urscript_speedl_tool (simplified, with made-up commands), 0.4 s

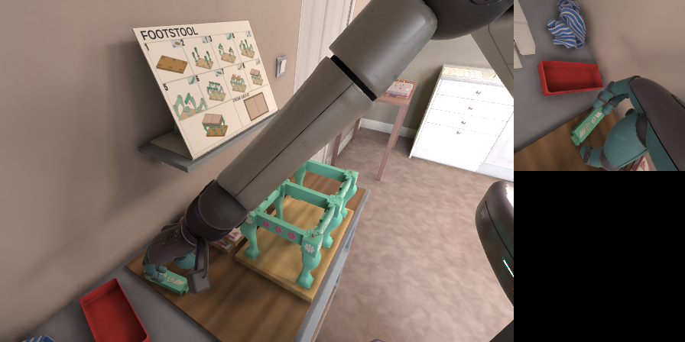R -154 458 316, 2 98 18, -100 2 2, 53, tips 15 13 124, 24 81 125, 6 81 125, -10 40 66, -21 39 59. Base. Camera 659, 1 55 84, 100 -1 0

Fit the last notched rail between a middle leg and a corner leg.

speedl(in_tool([-0.058, 0.021, 0.088, -0.18, -0.09, -0.66]), a=5)
rq_move(114)
set_thumb([0.000, 0.000, 0.000])
set_index([0.000, 0.000, 0.000])
set_middle([0.000, 0.000, 0.000])
set_ring([0.000, 0.000, 0.000])
set_little([0.000, 0.000, 0.000])
set_base([0.000, 0.000, 0.000])
